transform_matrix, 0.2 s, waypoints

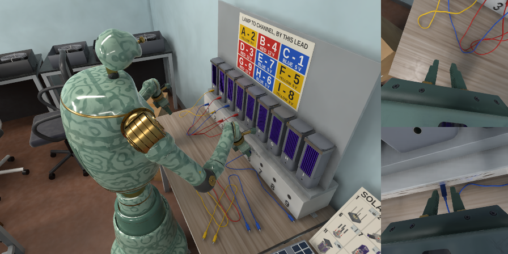R 561 -194 84, 47 -7 -88, -16 -99 0, 28. L 365 276 156, 38 0 -93, 0 -100 0, 28. Base. Camera -108 -829 981, 38 68 -63, 85 -53 -6
right matrix: 0.868 -0.163 0.468 0.561 -0.146 -0.987 -0.074 -0.194 0.474 -0.004 -0.880 0.084; gripper: 0.028
left matrix: 0.927 0.002 0.376 0.365 0.004 -1.000 -0.004 0.276 0.376 0.005 -0.927 0.156; gripper: 0.028
base: 0.000 0.000 0.000

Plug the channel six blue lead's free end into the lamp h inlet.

right matrix: 0.868 -0.166 0.469 0.560 -0.147 -0.986 -0.077 -0.194 0.475 -0.002 -0.880 0.084
left matrix: 0.926 -0.006 0.377 0.365 -0.004 -1.000 -0.007 0.275 0.377 0.005 -0.926 0.156
base: 0.000 0.001 0.000
